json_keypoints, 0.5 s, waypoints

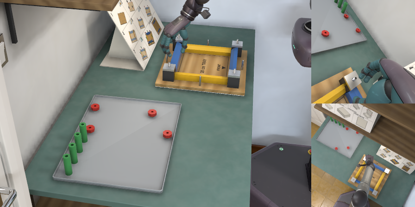R 596 121 929, -5 0 -100, 87 48 -5, 39, tips 15 19 124, 24 74 125, 6 73 125, -10 40 66, -21 39 59. Base. Camera 414 1660 1755, 14 -81 -57, -99 -17 0
{"arm": {"points": [602.6, 120.9, 1049.2, 570.0, 107.0, 930.8, 621.9, 135.7, 928.1], "thumb": [15.2, 19.0, 124.4], "index": [23.7, 73.7, 125.5], "middle": [6.0, 73.0, 125.4], "ring": [-10.1, 40.4, 66.0], "little": [-21.2, 39.2, 59.4]}, "base": [0.0, 0.0, 0.000]}

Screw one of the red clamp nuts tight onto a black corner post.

{"arm": {"points": [585.5, 331.5, 1049.7, 565.7, 305.8, 930.3, 598.8, 355.6, 929.1], "thumb": [15.4, 19.5, 124.4], "index": [23.7, 74.7, 125.5], "middle": [6.8, 74.8, 125.4], "little": [-20.7, 39.2, 59.8]}, "base": [0.0, 0.1, 0.000]}
